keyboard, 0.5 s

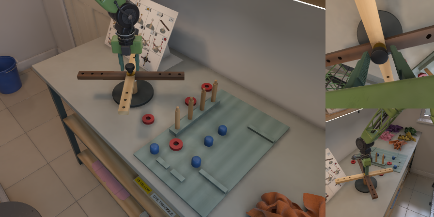R -145 641 906, 0 100 0, 100 0 -5, 50. Base. Camera 773, -1 69 72, 100 2 0

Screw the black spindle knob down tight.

> x17
